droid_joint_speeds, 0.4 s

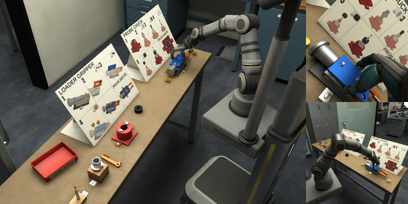R joints 41 30 31 103 14 20 -46, 549 -66 53, 0 0 -100, 96 28 0, 54, tips 13 3 105, 18 69 105, 3 70 105. Torso joints 523. Base. Camera -369 1093 1048, 52 -53 -67, -72 -70 1

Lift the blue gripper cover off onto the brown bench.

[0.00, -0.11, 0.00, -0.03, 0.01, 0.13, 0.05, 0.53, 0.000, 0.000, 0.000, 0.000, -0.006, -0.002, 0.000, -0.006, 0.000, 0.000, 0.000, 0.000, 0.000]
